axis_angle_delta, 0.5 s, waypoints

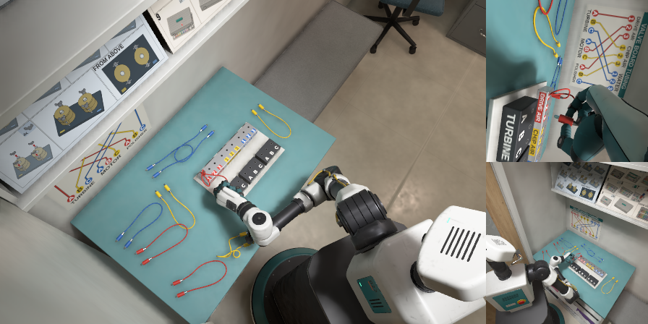R 240 -495 102, -37 -78 -50, 88 -46 6, 1, tips 18 34 106, 19 58 108, 6 44 66, -10 42 59, -22 41 54. Base. Camera 421 -103 1272, -21 -35 -91, -91 40 5

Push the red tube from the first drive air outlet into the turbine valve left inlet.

position: -0.1 -0.2 -3.7; rotation: -0.57 0.81 -0.12 2.5; gripper: 0.0; thumb: 0.0 0.2 -0.1; index: 0.1 -0.4 -0.2; middle: 0.0 0.0 0.0; ring: 0.0 0.0 0.0; little: 0.0 0.0 0.0
base: 0.0 0.0 0.0
